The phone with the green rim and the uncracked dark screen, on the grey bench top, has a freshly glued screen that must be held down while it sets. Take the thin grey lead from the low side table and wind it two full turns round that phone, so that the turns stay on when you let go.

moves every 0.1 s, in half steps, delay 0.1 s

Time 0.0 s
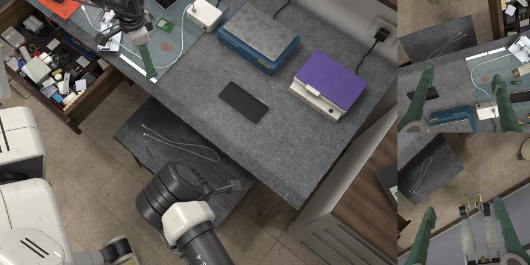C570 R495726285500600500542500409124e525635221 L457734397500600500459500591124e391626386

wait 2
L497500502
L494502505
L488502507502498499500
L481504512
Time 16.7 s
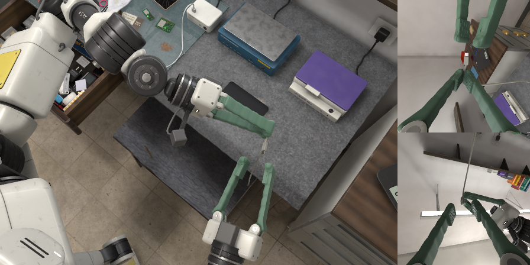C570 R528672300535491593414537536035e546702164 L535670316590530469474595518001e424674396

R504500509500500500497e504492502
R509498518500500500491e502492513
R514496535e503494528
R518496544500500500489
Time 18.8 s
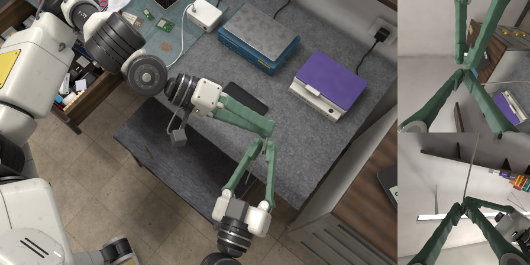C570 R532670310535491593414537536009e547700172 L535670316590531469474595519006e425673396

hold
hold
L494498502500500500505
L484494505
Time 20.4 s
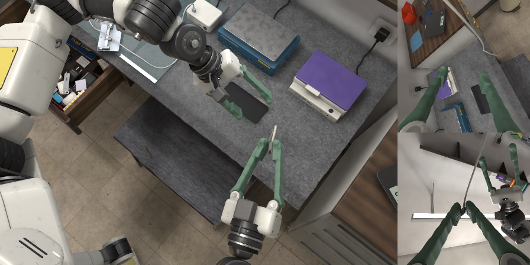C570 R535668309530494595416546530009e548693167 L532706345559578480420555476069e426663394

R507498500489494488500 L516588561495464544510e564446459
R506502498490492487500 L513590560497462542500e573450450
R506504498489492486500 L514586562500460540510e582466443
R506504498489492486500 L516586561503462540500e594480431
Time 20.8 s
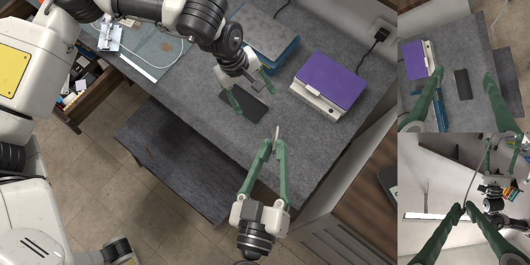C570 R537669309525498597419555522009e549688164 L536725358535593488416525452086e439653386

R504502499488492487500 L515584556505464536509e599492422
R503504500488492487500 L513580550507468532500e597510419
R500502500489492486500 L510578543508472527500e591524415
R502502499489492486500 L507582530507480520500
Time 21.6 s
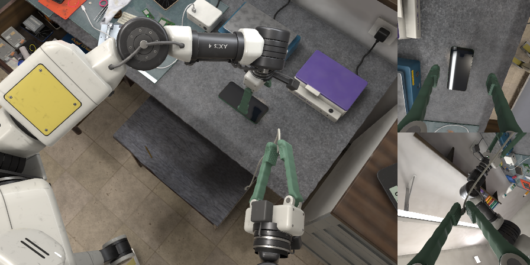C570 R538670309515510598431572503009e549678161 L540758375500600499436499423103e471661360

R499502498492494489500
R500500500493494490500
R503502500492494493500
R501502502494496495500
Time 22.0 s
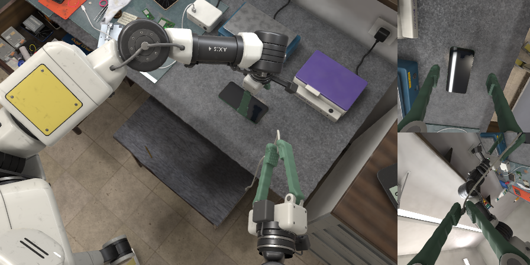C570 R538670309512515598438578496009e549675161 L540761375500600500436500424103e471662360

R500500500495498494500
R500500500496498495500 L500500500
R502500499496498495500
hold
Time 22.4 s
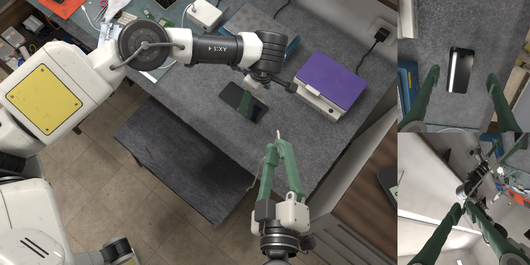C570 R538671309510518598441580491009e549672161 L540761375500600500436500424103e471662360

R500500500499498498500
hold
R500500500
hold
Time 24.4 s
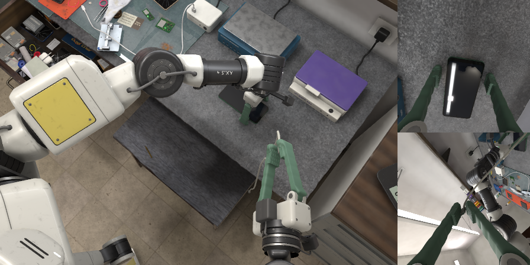C570 R538671309509519598442581490009e549672161 L543783376500600500436500423094e476679354

hold
L500504500500500500490
L500502500500500500490
L500502500500500500490
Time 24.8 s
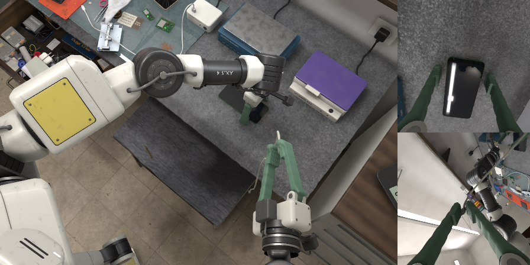C570 R539671309509519598442581490009e549672161 L543783376500600500436500423095e476679354

hold
L500502500500500500460
L500502500500500500490
L500502500500500500490
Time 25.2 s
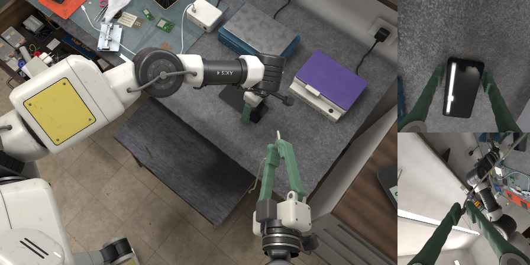C570 R539671309509519598442581490009e549672161 L543783376500600500436500423085e476679354

L500502500500500500490
L500504500500500500460
L500504500500500500490
L500504500500500500490
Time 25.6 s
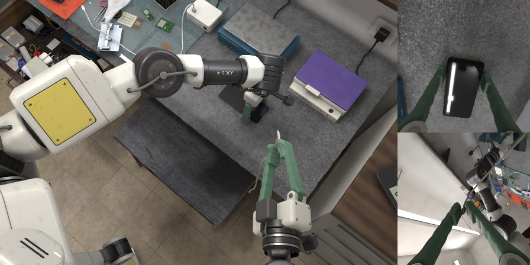C570 R539671309509519598442581490009e549672161 L543783376500600500436500423075e476679354

L500504500500500500490
hold
hold
L500490500
L500474500499500498500
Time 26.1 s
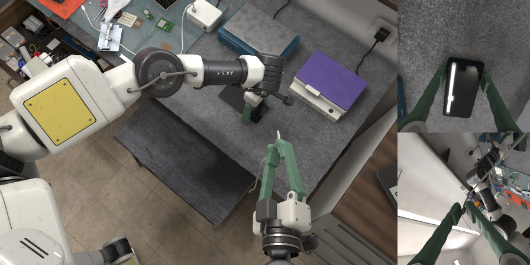C570 R539671309509519598442581490009e549672161 L543783376500600500436500423075e476679354

L501442502502498493500
L500416500504496489500
L503410498499482483500
L507424492492468476500
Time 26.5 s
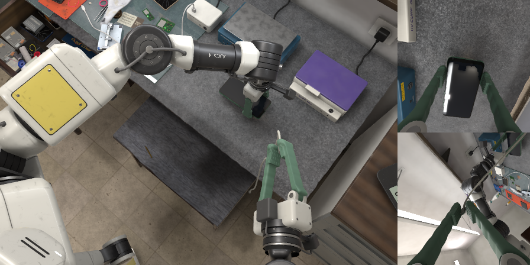C570 R539671309509519598442581490009e549672161 L543770376507600502438506422075e471670362

L510446493487458472500
L511462494485454474500
L510472493483454475500
L511472492482456476500
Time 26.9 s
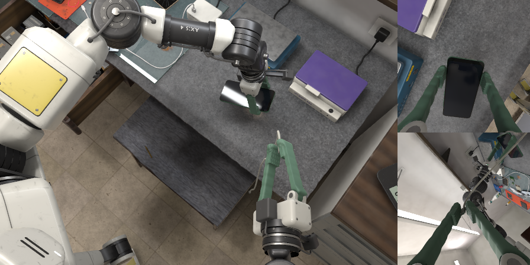C570 R539671309509519598442581490009e549672161 L545759375526597498467507406075e456664377

L510472493479456476500
L510472493477456477500
L510472493475458477500
L510472493473458478500
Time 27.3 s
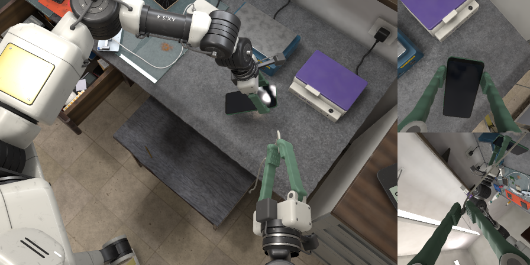C570 R539671309509519598442581490009e549672161 L547754373544590495500495400075e443668386

L510472493470460477500e451518527
L508474491469462479500
R497500502 L508472491466462478500
R496502505 L508474491464464479500
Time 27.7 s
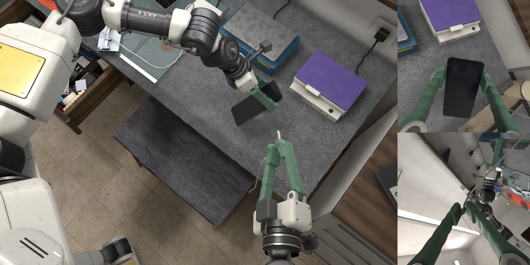C570 R539671309509519598442581490009e549672161 L549748371560580492526471408075e433672392

R496502508 L510472493464466479500
R498502507 L510472493461466479500
R496504505 L510470493461468479500
R496504505 L508470494460470480500
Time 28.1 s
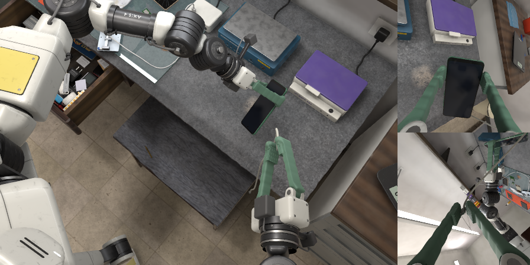C570 R538671310509519598442581490009e549672162 L551742370573567489542443429075e423679396

R496506505 L510470493457472480500
R498506507 L508472491457474480500
R498506507 L507472492455476481500e471528505
R496504505 L508472491453478481500e471522505
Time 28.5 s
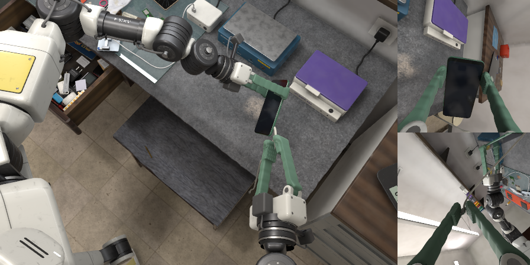C570 R537672312509519598442581490009e549672164 L553736368584552487544419460075e416686398

R496502505 L508470491453480481500
R496500505 L505468484453482481500
R498502504 L497464462455482481500
R498502504 L490462437459484483500
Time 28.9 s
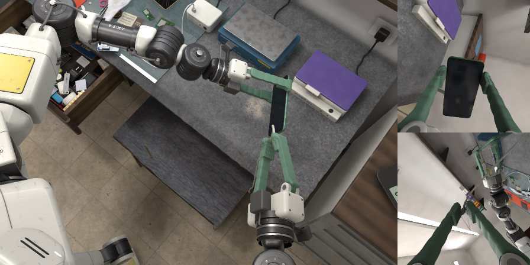C570 R537673313509519598442581490009e549673165 L555730365593535485535406497075e410691398

L480464415473490488500
R498500501 L476468403485496494500
L475474404
L476476415e522496496
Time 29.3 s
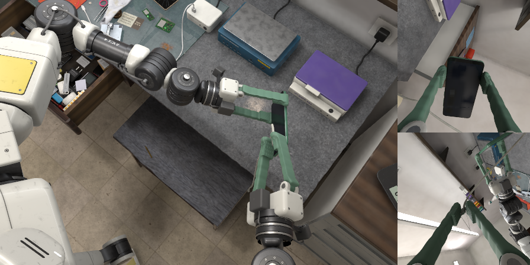C570 R536673314509519598442581490009e550673166 L550722347596525487528405516075e409697398

L481484439
R498500501 L490490460
L495496481
hold
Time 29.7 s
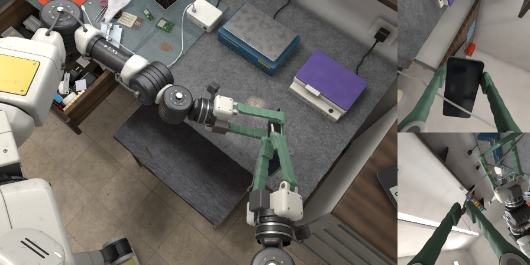C570 R536673314509519598442581490009e550673166 L547719335596526486528405516075e413696397

hold
hold
hold
hold
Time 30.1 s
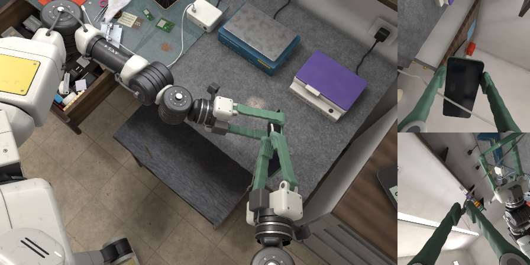C570 R536673314509519598442581490009e550673166 L547719335596526486528405516075e413696397

hold
hold
R516500501 L493508500
R536504501 L484516499
R564514499e499512486 L473526501
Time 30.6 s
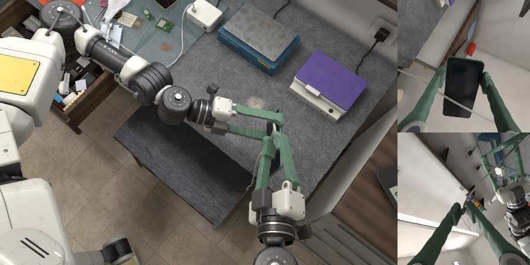C570 R538673314509519598442581490009e550673166 L546720335596526486528405516075e413697397

R591524501e499516486 L461530502
R614540504 L454524505
R619558508 L449512509
R614578509 L453494511
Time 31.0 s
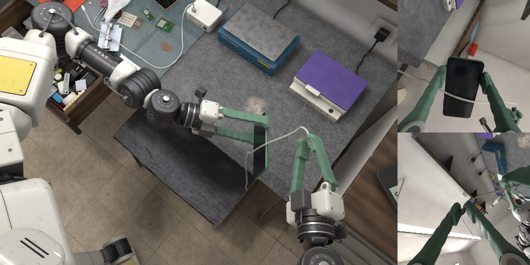C570 R559680314509520598442581489009e549677164 L537726336596526486528405516075e405699398

R603590507 L457476513
R590606502 L464456515
R572618496 L471442517
R550626487 L479428519
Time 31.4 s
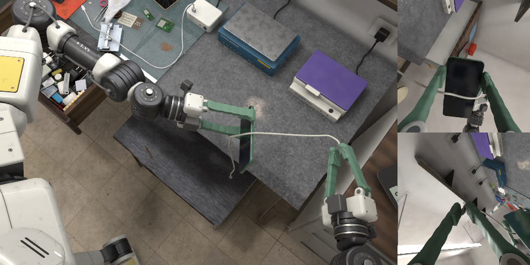C570 R580701315509519598442581489009e549687167 L529720339596526486528405516075e395695399

R531632479 L489418518
R503634475499504498500 L501412517e495446506
R475634477 L512410519
R445622481497502500500 L523412517
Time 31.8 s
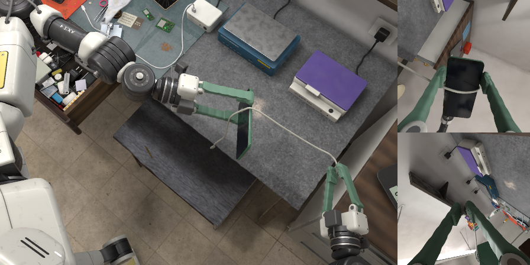C570 R584729311510520597443581490009e546701166 L527702343596526486528405516075e391685401

R424612485496502501500e480552480 L534416515
R400596491496500501500 L543426510
R386582491496500501500 L549438508
R378566495496498501500 L552448503
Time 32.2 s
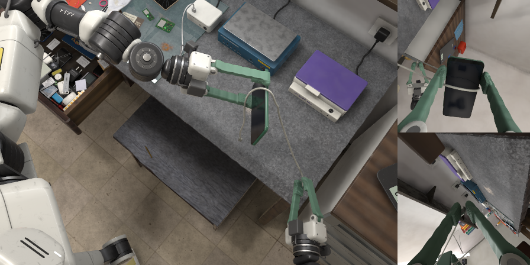C570 R566752308511522597442581488009e542714161 L535686346596526486528405516075e398677401

R372552500496496501500e488526497 L555456503
R364540503494496499500e501500512 L557466502
R361528505494496499500e512482529 L558476501
R359514509493492500500e515474544 L559488498
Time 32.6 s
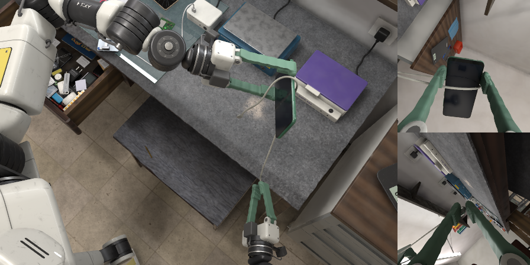C570 R538762308510526596443580484009e539720160 L547677346595526486528405516075e410674399

R360502511492490503500e516474554 L559496495
R361486512491488504500e511480554 L558508491
R362472514492486509500e507488552 L557522489
R369448516493486518500e507482552 L555538486
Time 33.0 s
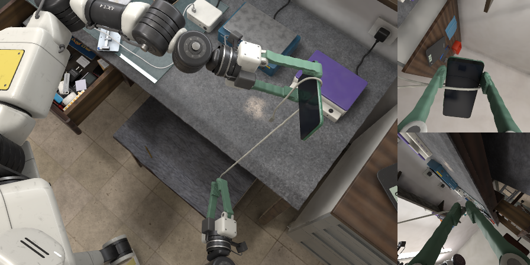C570 R509760311502530595442578477009e542715170 L560678345595526486528405516075e422673397

R379428519495486526500e508472554 L552554486
R394408523498488534500e512458552 L544568482
R409394522502490539500e511454547 L535584481
R431378522507492545500e509454536 L527594479498498494500
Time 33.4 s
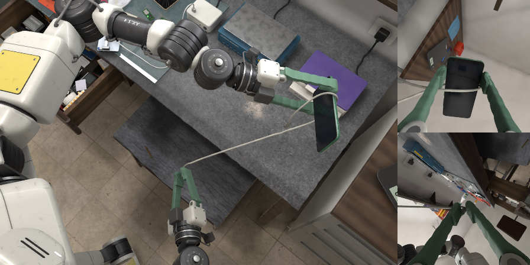C570 R484744315488531594429564470009e543710181 L570691341596526486528405516075e431679393

R451368522510496550500e509458526 L520602477498498491500
R477362523511504554500e506466518 L509608478500498490500
R497360522511510557500e505472514 L499610478498498491500
R525364523510516560500e504470509 L485606481498498491500
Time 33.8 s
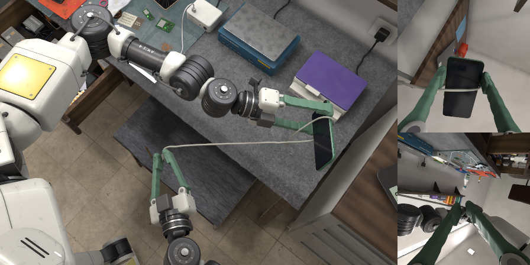C570 R476716320479518596410536474009e545701188 L574713337597521487523404516075e434694390

R551370524509520561500e507464502 L475602481498500491500
R575380526506524561500e507456500 L467592483500500493500
R592394528503524560500e508452497 L462584486500498493500
R606410527500524560500e507452492 L454572489500498493500
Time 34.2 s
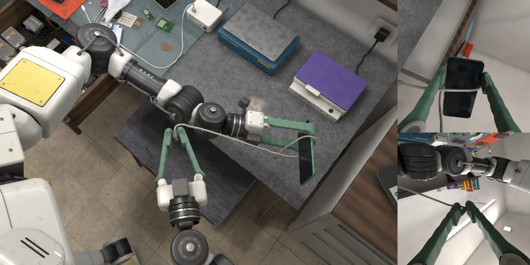C570 R488689325489506599401494489009e547692189 L568734333598516487518403517075e430709388

R617424525498524560500e508454487 L448562492498498494500
R626436520495522559500e507458482 L446550496498498494500
R632450515495520559500e504464482 L445542497500498493500
R637464512494518558500e504472482 L443528498
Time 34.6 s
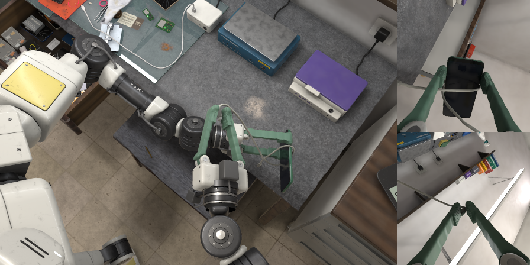C570 R513674330502506600412452505009e549683186 L557747332599512489513403518075e423718386

R638478510492516556500e504482485 L442518499499500496500
R640490509492514556500e501492494 L441508505499500496500
R640504506494514558500e500500497 L440498508499500496500
R637522502494512562500e500510503 L443486508499500496500
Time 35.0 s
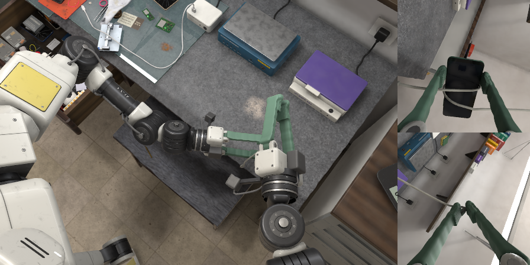C570 R543670332508513599441421516009e549679183 L544751332599508489510402518075e414722388

R633536497496512564500e499516508 L444474510498500494500
R628552490496510564500 L447458513498498494500
R618568483497508562500 L451448515
R604586479499506561500 L458432517499500496500
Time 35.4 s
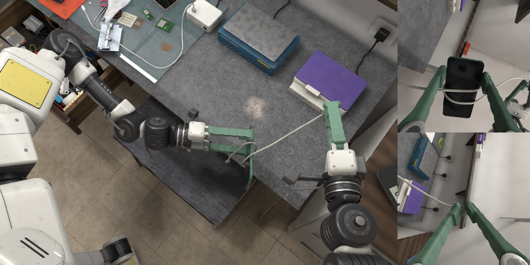C570 R571679331507521598485404522009e549682184 L532744334599505490507402519075e403719391

R589600475500504563500 L465420519e459444526
R565616473504504565500 L476408521
R541626474507508565500 L485400519499500498500
R507630477510512566500 L499396518
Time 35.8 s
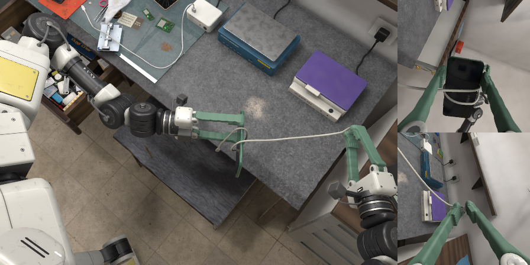C570 R588701326499521598532407520009e547693187 L526727339599504490506402519075e394708396

R476628478511514564500 L512398519
R445620481510516563500 L525404516
R419608483509516561500 L532414513e517450509
R399590486506516558500e437616453 L543428510e530460507
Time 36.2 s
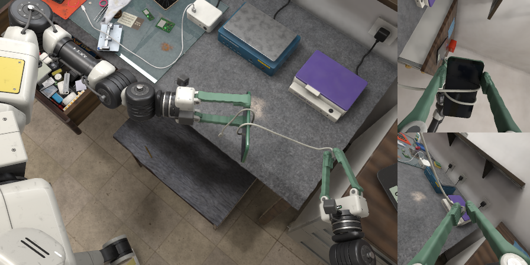C570 R581728321502514599573432508009e540718182 L529706342599503490505402519075e391697399

R386572489507514555500e431606455 L549440508
R374550493506514554500e426596466 L552456503
R365534497504514552500e421588475 L556470500
R363512501503514553500e423574488 L558486496
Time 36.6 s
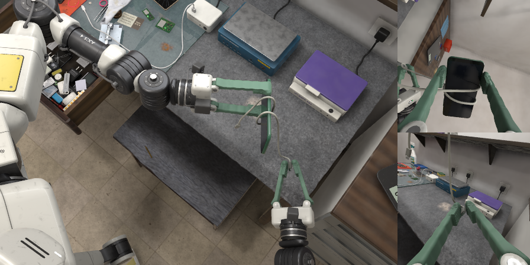C570 R556742319508512599594467496009e526741173 L539695343599503490505402519075e399690400

R361494502502514559500e427564500 L558504494
R367466503500512563500 L554522489
R377442503498510564500 L550540487
R399414506498508564500e465520559 L541560484
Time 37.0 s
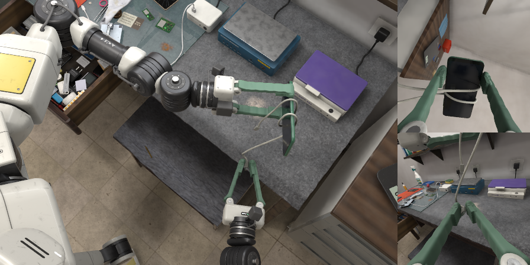C570 R527738320512515598598511486009e510755172 L552697342599503490505402519075e411692398

R423398508501506564500e459516594 L529578483501500502500
R464392515502506559500e479496609 L512584483499500506500
R500396520503508553500e522464601 L498584484500502510500
R535398523504508552500 L485578486501502514500
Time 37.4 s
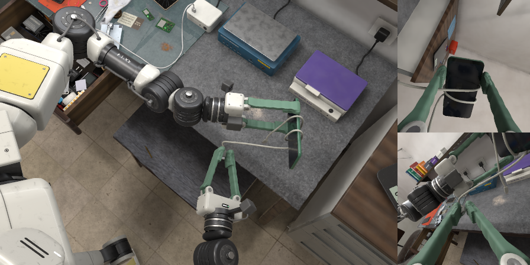C570 R515717322510519598583553481009e502758189 L557713338599506490508402519075e419700395

R573406523504508552500 L469576486501504522500
R603424517504508552500 L456560491502506529500
R623452507503510550500 L446538498503506530500
R622480498504510545500 L447514500503508533500e476436518
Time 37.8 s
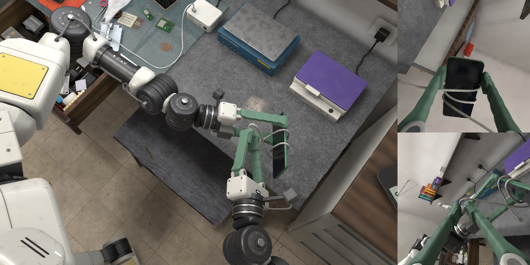C570 R532699326509519598556580479009e515744203 L550728336596523487525405516075e415701395

R604508491505510539500 L457492503503508533500e491422514
R586526487505510536500 L465478507502508536500
R572538486504508535500 L469470509503508538500
R549546488504508535500 L480462510504508542500
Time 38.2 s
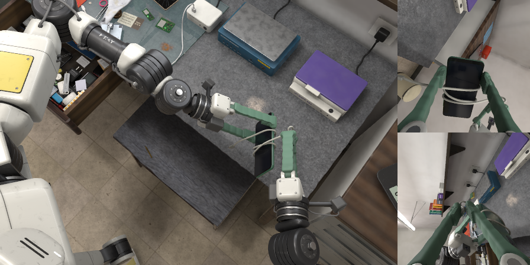C570 R553702324509519598529593479009e520739203 L540726337587545482548413512075e412687399

R526554488504508535500 L491456512504508545500
R510552490503508530500 L496456511503506540500
R500536493501506522500 L499466506503504530500
R493520498500504510500 L501480502502502519500
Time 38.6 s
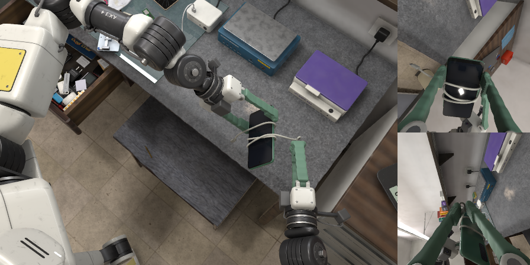C570 R558712322509519598505598481009e517744201 L538718339570569480571430507075e421670397

R494508499498502504500
R498502501 L500496500
hold
hold
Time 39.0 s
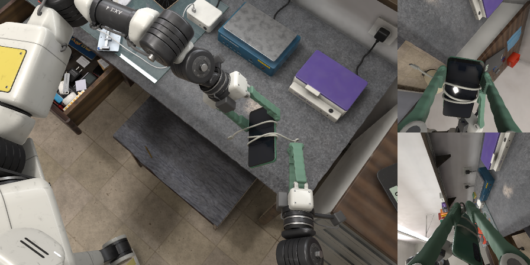C570 R557714322510520598501598480009e515745201 L538716339565573480575434506075e426666394

L500498500
R500500500502500499511
L500498500
hold
hold
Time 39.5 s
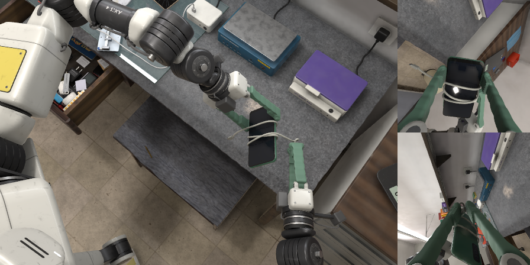C570 R557714322510519598502598481010e515746201 L539716339565573480575434506075e426666395

hold
hold
R498498494499498498505
R498498484499498496500
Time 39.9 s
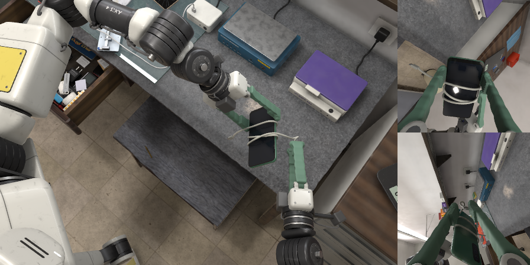C570 R557714322510519598502598481020e514746201 L539716339566573480575434506075e426666395

R499494468499498486515
R496490448497496477500
R493486435498494471522 L500500507
R494488432497492470500 L502502519
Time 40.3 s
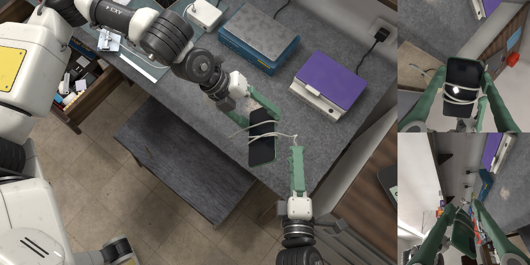C570 R557712315510519598512597480040e516746196 L539716339566573480575434506075e426666395

R494490442498494474512 L502508539503504500500
R498492461498496481500 L505516559510512503500
R497496480 L504520562518522504500e494494502
R500498493500498497500 L504520545526530505500e509482496
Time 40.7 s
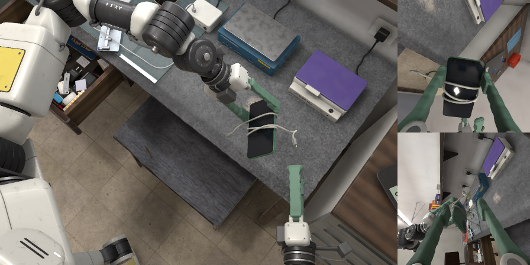C570 R555710303510519598531593479059e518747186 L539718347564574479576435500075e424667395

L502518526531534504500e520482490
L501518514532538506500e528478487
L498518511532538506500
L500516513530540507500
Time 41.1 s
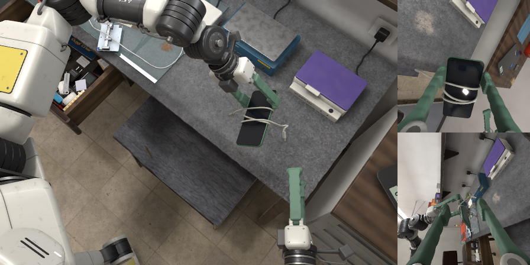C570 R555710302510519598532592479059e518747185 L540723354556581481574441468075e427663394

L498520511529540508500
L498518511528540507500
L498518511528542507500
L498516511526544508500
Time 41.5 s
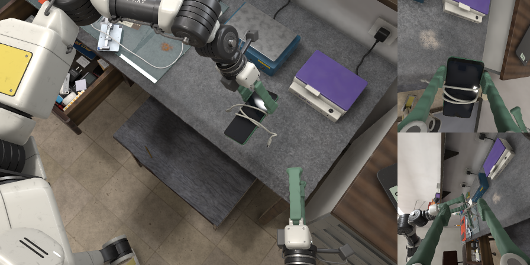C570 R555710302510519598532592479059e518747185 L540727357546587484562455436075e434659390

L498518511524544509500
L500516513522544509500
L500516513522544509500
L498518511520544510500e535476471
